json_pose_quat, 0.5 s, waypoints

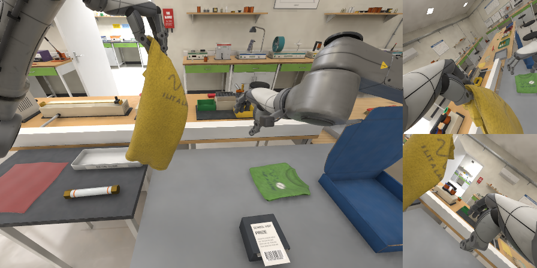R 557 -160 393, 41 10 -91, 88 24 42, 70, tips 12 8 134, 25 93 135, 7 93 135, -11 94 132. L 622 81 572, 22 -27 -94, -61 72 -35, 0, tips 17 -39 135, 26 -54 136, 10 -56 137, -11 -51 131. Base. Head -3 35. Camera 144 -5 642, 81 -4 -58, -5 -100 0
{"right": {"position": [0.557, -0.160, 0.393], "rotation": [0.134, 0.594, 0.774, 0.170], "gripper": 0.070, "thumb": [0.012, 0.008, 0.134], "index": [0.025, 0.093, 0.135], "middle": [0.007, 0.093, 0.135], "ring": [-0.011, 0.094, 0.132]}, "left": {"position": [0.622, 0.081, 0.572], "rotation": [0.061, -0.339, 0.924, -0.166], "gripper": 0.000, "thumb": [0.017, -0.039, 0.135], "index": [0.026, -0.054, 0.136], "middle": [0.010, -0.056, 0.137], "ring": [-0.011, -0.051, 0.131]}, "base": [0.000, 0.000, 0.000], "head": [-0.051, 0.619]}

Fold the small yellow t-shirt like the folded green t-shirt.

{"right": {"position": [0.557, -0.167, 0.393], "rotation": [0.132, 0.593, 0.775, 0.172], "gripper": 0.069, "index": [0.025, 0.094, 0.135], "middle": [0.006, 0.093, 0.135], "ring": [-0.012, 0.094, 0.132]}, "left": {"thumb": [0.022, -0.082, 0.112], "index": [0.018, -0.028, 0.122], "middle": [0.005, -0.039, 0.128]}}
